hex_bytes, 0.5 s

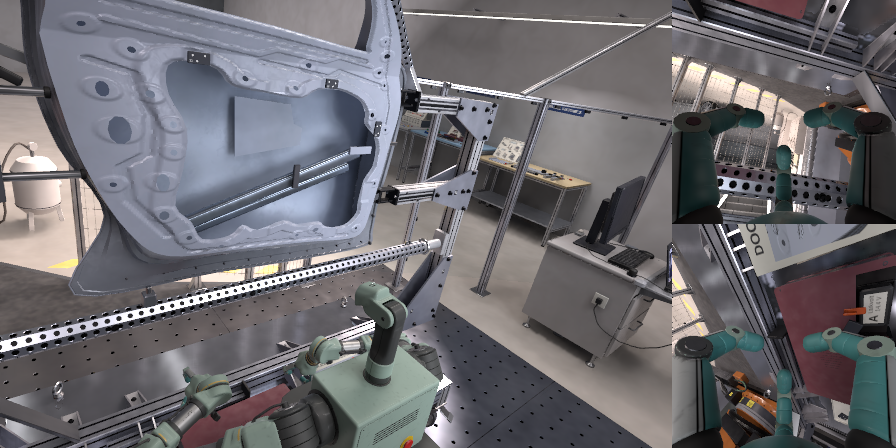R 27 1179 1263, -32 86 40, -22 34 -92, 47, tips 0 -32 132, 27 16 132, -27 16 132. L -305 1065 1012, -46 65 61, -30 53 -79, 47, tips 0 32 133, 27 -16 133, -27 -16 132. Base. Camera 1775, 6 38 92, 99 -15 0

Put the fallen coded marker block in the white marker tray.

7F8CC6AD7502BE7995AA58008008008008008008008008007FD804802800800800AAF800800800800800800800800800800800800
